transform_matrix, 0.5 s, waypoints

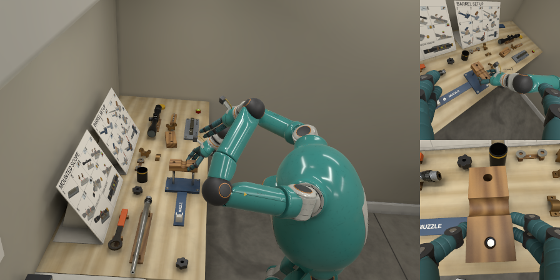R 540 -127 128, 59 15 -79, 24 -97 0, 50, tips 0 -34 145, 12 33 146, -12 33 146. L 396 46 462, 60 -54 -59, -44 -84 32, 126, tips 0 75 145, 12 -74 147, -12 -74 147. Base. Camera 121 1409 1186, 19 -85 -50, -96 -25 7
right matrix: 0.769 0.244 0.591 0.540 0.196 -0.970 0.145 -0.127 0.608 0.004 -0.794 0.128; gripper: 0.050; thumb: 0.000 -0.034 0.145; index: 0.012 0.033 0.146; middle: -0.012 0.033 0.146
left matrix: 0.664 -0.444 0.601 0.396 -0.071 -0.838 -0.541 0.046 0.744 0.316 -0.589 0.462; gripper: 0.126; thumb: 0.000 0.075 0.145; index: 0.012 -0.074 0.147; middle: -0.012 -0.074 0.147
base: 0.000 0.000 0.000

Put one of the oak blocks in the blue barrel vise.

right matrix: 0.768 0.260 0.585 0.540 0.197 -0.965 0.170 -0.128 0.609 -0.015 -0.793 0.064; gripper: 0.036; thumb: 0.000 -0.009 0.138; index: 0.012 0.013 0.141; middle: -0.012 0.013 0.142
left matrix: 0.665 -0.443 0.602 0.395 -0.072 -0.840 -0.538 0.045 0.744 0.314 -0.590 0.462
